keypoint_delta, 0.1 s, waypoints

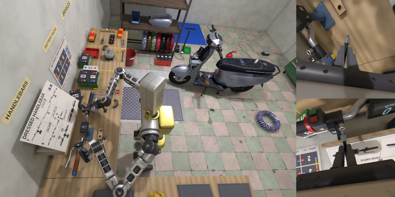R -370 1098 585, -82 57 -2, 2 0 -100, 8. L -259 1164 293, -26 94 21, 65 33 -68, 8. Base. Camera 1353, 10 83 55, 99 -12 0

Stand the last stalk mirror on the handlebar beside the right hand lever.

R501500501499499490499499505 L489483521468492481483498476 B500500499
